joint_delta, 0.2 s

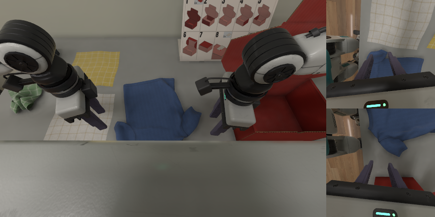R joints 97 48 -100 138 90 -85 7, 290 -166 119, -1 -3 -100, 99 -13 -1, 51. L joints 80 60 -82 136 88 -92 5, 307 205 119, -2 -3 -100, 95 32 -3, 50. Torso joints 345. Base. Head 0 62. Camera 134 0 515, 47 0 -88, 0 -100 0

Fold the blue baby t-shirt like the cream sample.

R512547513499512500477500 L517514511466509476467500 B500500500 E500500
